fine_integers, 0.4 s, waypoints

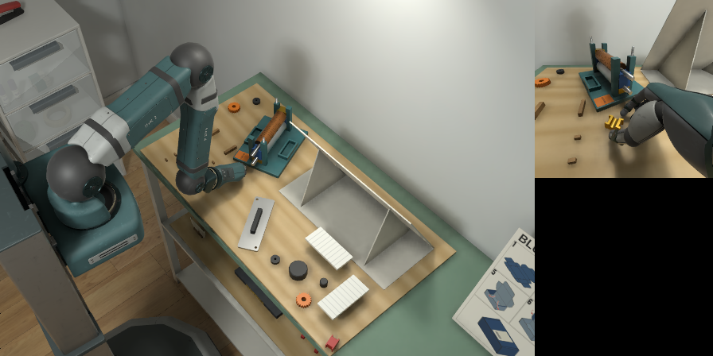R 484 145 31, 24 54 -80, 91 -41 0, 19, tips 15 23 125, 15 71 125, 7 43 74. Base. Camera -48 -895 1467, 33 52 -78, 83 -56 -2
48359,14483,3057,-22631,-14665,-7424,1925,1533,2277,12470,1520,7101,12520,660,4303,7430,0,0,0

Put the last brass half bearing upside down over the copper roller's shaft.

48359,14483,2457,-22637,-14666,-7418,1371,1533,2876,12470,1520,6701,12520,631,4301,7308,2,0,11
